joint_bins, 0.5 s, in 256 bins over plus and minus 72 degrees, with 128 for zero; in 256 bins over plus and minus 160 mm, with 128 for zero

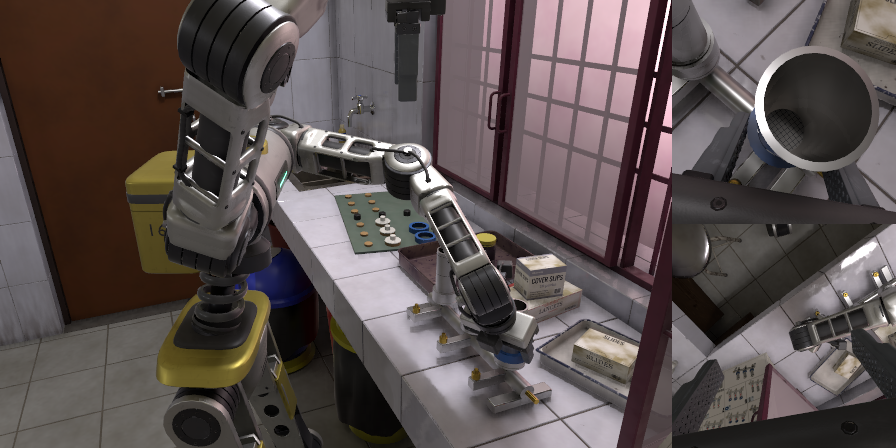R joints 160 31 -110 83 -33 116 -125, 304 -158 1396, 0 0 -100, 0 100 0, 110. L joints 86 -18 -115 56 -107 90 130, 498 -44 915, 35 45 -83, 79 -61 0, 58. Torso joints 465. Base. Camera 267 -850 1506, -7 91 -40, 100 6 -4

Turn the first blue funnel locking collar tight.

128 129 128 129 128 128 128 255 143 158 117 185 100 84 88 121 129 128 128 128
